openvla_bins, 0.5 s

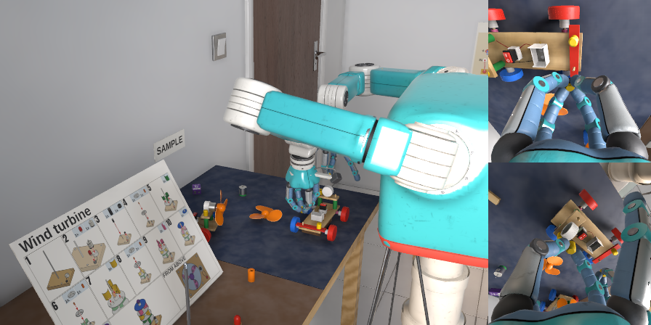R 233 30 1403, 1 93 36, -46 32 -83, 8, tips 0 -10 123, 80 0 120, 0 12 123, -80 0 120. L 153 115 1320, 7 87 49, 30 45 -84, 8, tips 0 11 123, 11 0 123, 0 -11 123, -11 0 123. Base. Camera 689, -1 -93 -37

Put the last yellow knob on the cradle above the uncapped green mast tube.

143 138 127 128 128 128 0 128 128 128 128 128 128 128 128 128 128 128 128 128 128 128 128 128 128 0 128 128 128 128 128 128 128 128 128 128 128 128 128 128 128
